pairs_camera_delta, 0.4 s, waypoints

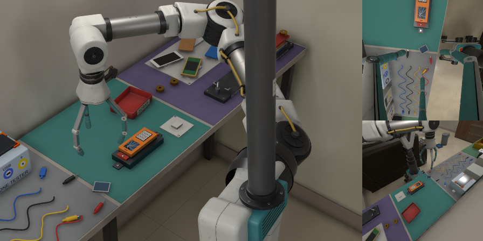R -225 48 1602, -4 76 65, 46 60 -66, 108, tips 0 -59 200, 53 30 200, -53 30 200. Camera 1248, 2 -77 -63

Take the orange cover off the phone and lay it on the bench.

position x=+18 y=-7 z=+41 rotation rx=+2.3 ry=-38.3 rz=-29.6 grip=-23 thumb thumb_x=+0 thumb_y=+9 thumb_z=+0 index index_x=-9 index_y=-4 index_z=+0 middle middle_x=+9 middle_y=-4 middle_z=+0
